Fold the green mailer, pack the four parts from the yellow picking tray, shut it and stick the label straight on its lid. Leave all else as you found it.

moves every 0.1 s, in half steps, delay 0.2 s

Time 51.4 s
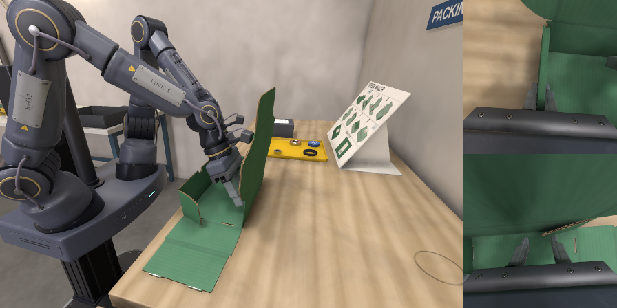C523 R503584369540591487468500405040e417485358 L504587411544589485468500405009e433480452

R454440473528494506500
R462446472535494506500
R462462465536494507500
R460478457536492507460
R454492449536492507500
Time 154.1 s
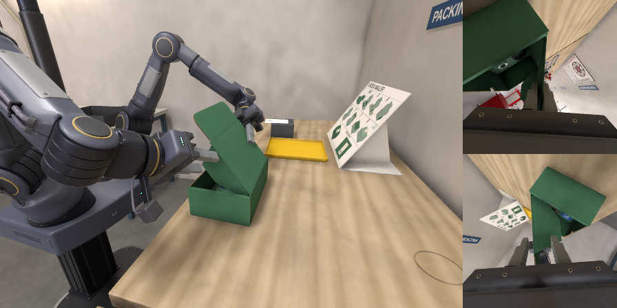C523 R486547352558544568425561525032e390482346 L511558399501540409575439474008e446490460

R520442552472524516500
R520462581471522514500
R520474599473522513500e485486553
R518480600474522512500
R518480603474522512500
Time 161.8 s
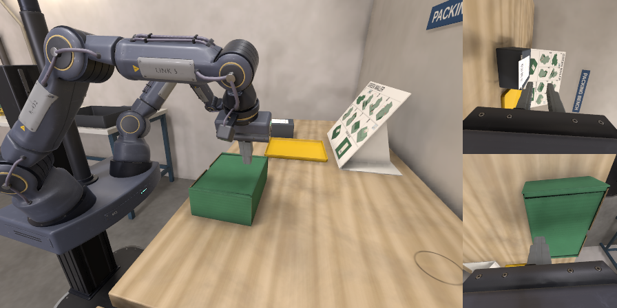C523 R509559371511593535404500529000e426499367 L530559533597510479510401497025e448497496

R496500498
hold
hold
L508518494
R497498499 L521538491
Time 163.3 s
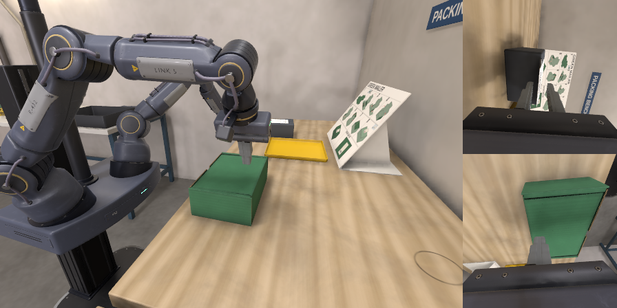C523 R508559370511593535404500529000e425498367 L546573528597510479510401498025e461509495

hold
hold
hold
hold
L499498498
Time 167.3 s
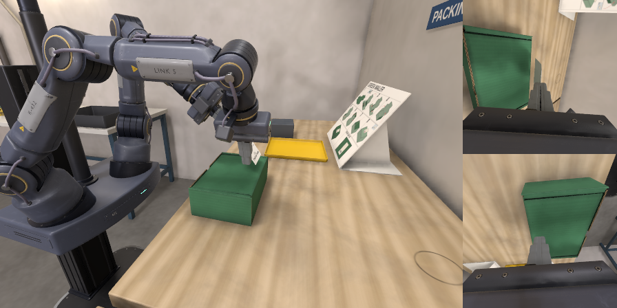C523 R508559370511593536404500529000e425499367 L501547387571567478564426480000e412477455

L462550489e467504457
L462544508e456504462
L466542510e455506460
L477540508e464510459
L483538507e470514458
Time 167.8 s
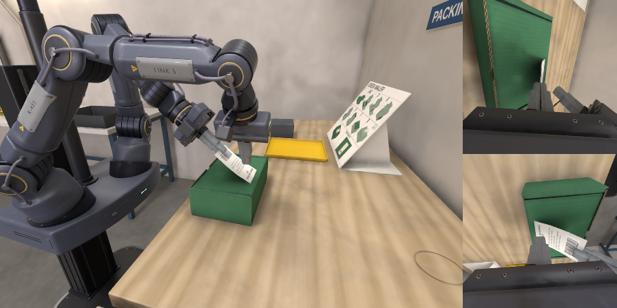C523 R508559370511593536404500529000e425498367 L492560383571567478564425480000e403479443

L489532505e477514462
L493524504e485512469
L497514502e494508480
Le500504493
hold
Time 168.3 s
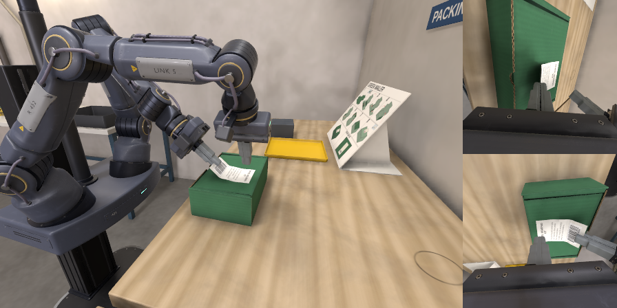C523 R508559370511593536404500529000e425498367 L490568384571567478564425480000e397482434

hold
hold
hold
L499500503
R499498503
hold
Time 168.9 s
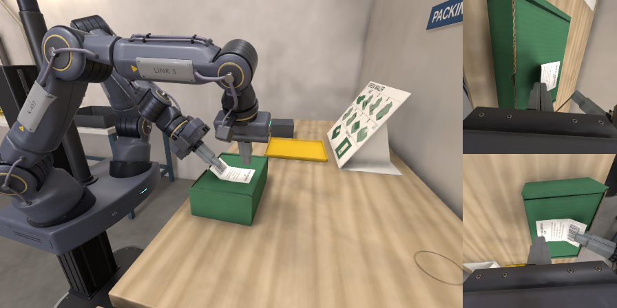C523 R508559370511593536404500529000e425498367 L490568384571567478564425480000e397482434

hold
hold
R498514518497500502500
R499532534492500503500
R499548542492502503500
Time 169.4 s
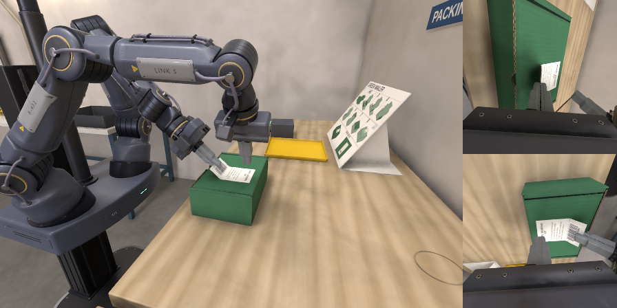C523 R508560371510593535404500529000e426499368 L490568384571567478564425480000e397482434

R498554537492502503500
R497546524
R498530508497500499500 L498498501500500500513
R498514501
hold
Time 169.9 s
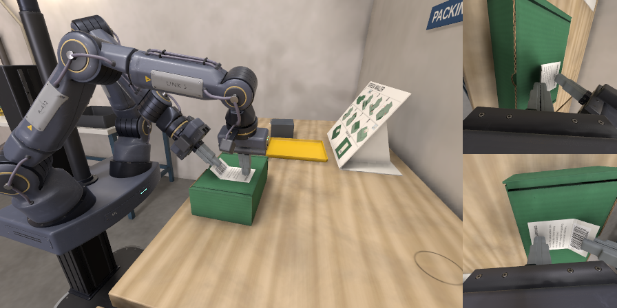C523 R508572379509595530404500529000e427500373 L490568384571567478564426480000e397482434

hold
L497496502
L483482507e481494515
L469466518e464490533
L473452542e464482558
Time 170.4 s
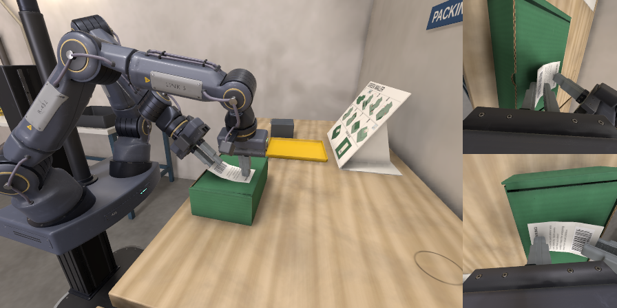C523 R508572379509595530404500529000e427500373 L489567385571567478564425480013e396481435

R498504501 L492448568500500500540e480478578
R494494502 L512454583500500500540
R484482505 L525460592500498500540
R458482513 L533468593500498500540
R438490519e449458514 L537474596502500499527
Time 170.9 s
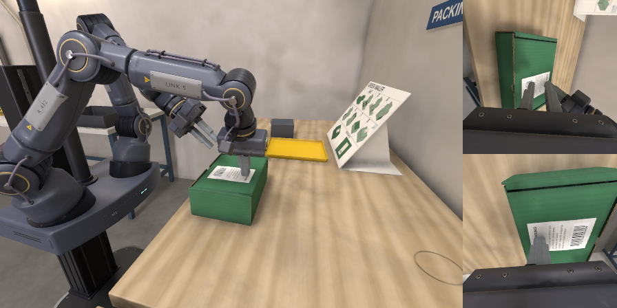C523 R507570379509595529404500529000e426499374 L488555402571567477564426480033e392476456

R454508514e468474514 L538478594
R483522507 L541480591
R499518498 L535484575
R497504499 L526488557
R494492499 L512492533e514508539
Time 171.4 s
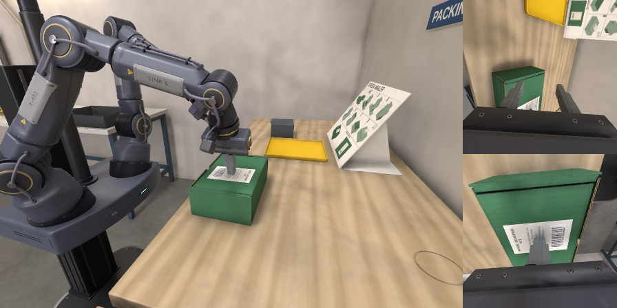C523 R499572382509595530404500529000e419493376 L499549426571567477564426480060e400476481

R485482503 L503496512e507504517
R462482511 Le501500502
R440492518
R456508513
R483522504
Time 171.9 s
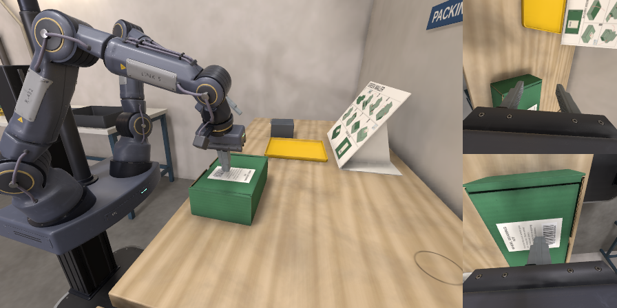C523 R492570384509595530404500529000e412488376 L501549430571567478563425480060e401477486

R497518499
R497502499
R497480499
R497456495500500500540
R495434477503500498540
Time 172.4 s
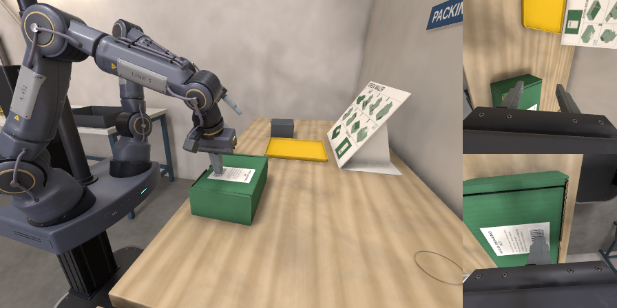C523 R490571385509595530404500529000e411488376 L501549430571567478564425480060e401477486

R490424456508500497540
R488428441512500497540
R486434435514500496540
R487448444512500497540
R490460456509500499535
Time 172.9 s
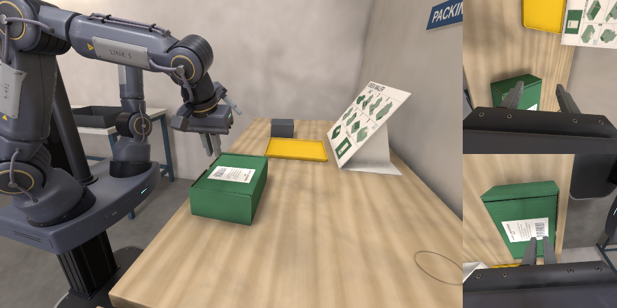C523 R487553373512592537404500529025e405484367 L501549430571567478563425480060e401477486

R493478476
hold
R497498499
hold
hold
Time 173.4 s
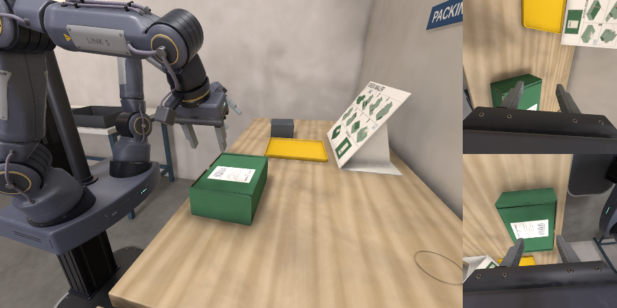C523 R486547367512591540404500529060e404484363 L501549430571567478563425480060e401477486

hold
hold
hold
hold
hold
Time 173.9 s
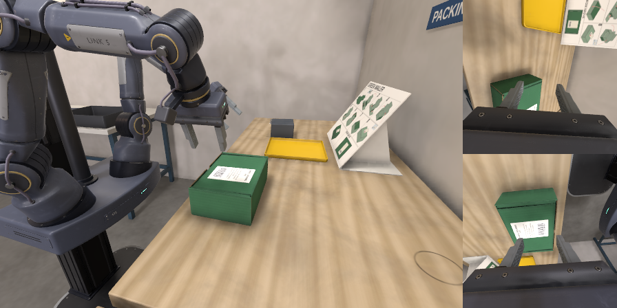C523 R486547367512591540404500529060e404484363 L501549430571567478563425480060e401477486

hold
hold
hold
hold
hold
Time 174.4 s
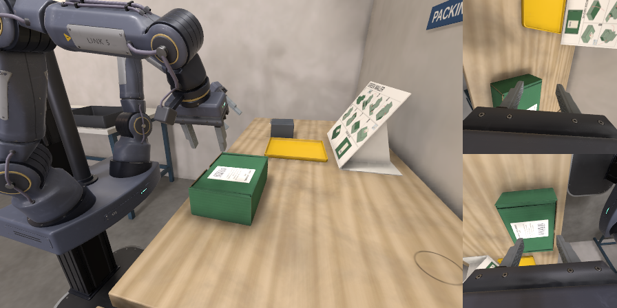C523 R486547367512591540404500529060e404484363 L501549430571567478563425480060e401477486

done
